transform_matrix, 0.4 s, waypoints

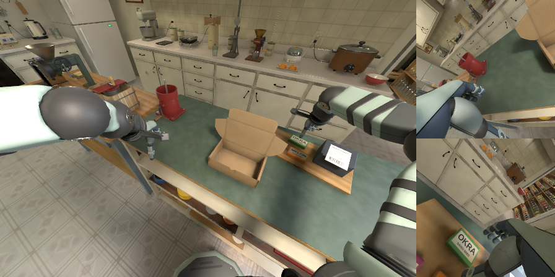R 589 -482 114, 1 1 -100, 64 -76 0, 68, tips 13 -1 104, 18 80 106, 3 80 105, -10 81 102. L 465 151 211, -1 0 -100, -100 1 1, 81, tips 13 10 103, 18 -89 104, 3 -90 105, -11 -90 102. Base. Camera 155 10 547, 69 -7 -72, -8 -100 1
right matrix: 0.764 0.645 0.008 0.589 0.645 -0.764 0.007 -0.482 0.011 0.000 -1.000 0.114; gripper: 0.068; thumb: 0.013 -0.001 0.104; index: 0.018 0.080 0.106; middle: 0.003 0.080 0.105; ring: -0.010 0.081 0.102
left matrix: -0.005 -1.000 -0.006 0.465 -1.000 0.005 -0.005 0.151 0.005 0.006 -1.000 0.211; gripper: 0.081; thumb: 0.013 0.010 0.103; index: 0.018 -0.089 0.104; middle: 0.003 -0.090 0.105; ring: -0.011 -0.090 0.102
base: 0.000 0.000 0.000

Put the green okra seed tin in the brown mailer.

right matrix: 0.768 0.641 0.011 0.608 0.641 -0.768 0.007 -0.500 0.013 0.002 -1.000 0.080; gripper: 0.069; thumb: 0.013 -0.001 0.105; ring: -0.010 0.080 0.102
left matrix: -0.005 -1.000 -0.005 0.464 -1.000 0.005 -0.005 0.153 0.006 0.005 -1.000 0.212
